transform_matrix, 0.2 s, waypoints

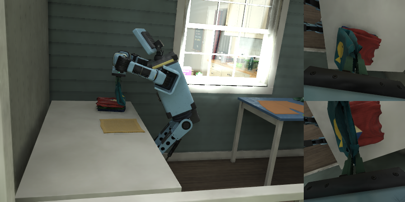R 445 -126 1032, 6 10 -99, 99 11 7, 8. L 432 22 1032, 8 -6 -99, 99 12 7, 9. Base. Camera 210 2315 1514, -3 -97 -26, -100 1 8
right matrix: -0.114 0.992 0.056 0.445 0.989 0.108 0.101 -0.126 0.094 0.067 -0.993 1.032; gripper: 0.008
left matrix: -0.116 0.990 0.082 0.432 0.991 0.121 -0.060 0.022 -0.069 0.074 -0.995 1.032; gripper: 0.009
base: 0.000 0.000 0.000

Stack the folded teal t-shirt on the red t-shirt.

right matrix: -0.108 0.994 -0.005 0.464 0.990 0.108 0.088 -0.124 0.088 0.004 -0.996 1.019; gripper: 0.005
left matrix: -0.121 0.993 0.012 0.450 0.991 0.121 -0.063 0.024 -0.064 0.004 -0.998 1.019; gripper: 0.005
